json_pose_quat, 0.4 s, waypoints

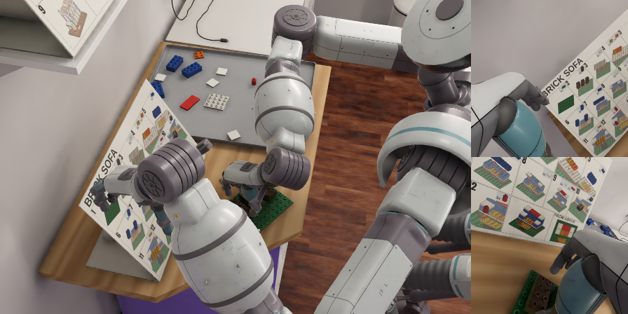R 503 313 55, 2 -4 -100, 96 -27 3, 46, tips 21 13 153, 22 103 154, 9 55 92. L 579 605 303, 0 0 -100, -100 0 0, 119, tips 21 14 152, 30 -130 154, 6 -130 154. Base. Camera 107 1064 1183, 32 -58 -75, -87 -49 1
{"right": {"position": [0.503, 0.313, 0.055], "rotation": [0.022, 0.797, 0.603, -0.002], "gripper": 0.046, "thumb": [0.021, 0.013, 0.153], "index": [0.022, 0.103, 0.154], "middle": [0.009, 0.055, 0.092]}, "left": {"position": [0.579, 0.605, 0.303], "rotation": [0.000, 0.707, -0.707, 0.000], "gripper": 0.119, "thumb": [0.021, 0.014, 0.152], "index": [0.030, -0.130, 0.154], "middle": [0.006, -0.130, 0.154]}, "base": [0.000, 0.000, 0.000]}

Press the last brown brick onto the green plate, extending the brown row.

{"right": {"position": [0.499, 0.313, 0.055], "rotation": [0.000, 0.801, 0.598, -0.001], "gripper": 0.025, "thumb": [0.021, 0.028, 0.153], "index": [0.023, 0.087, 0.155], "middle": [0.009, 0.055, 0.093]}, "left": {"position": [0.579, 0.605, 0.302]}}
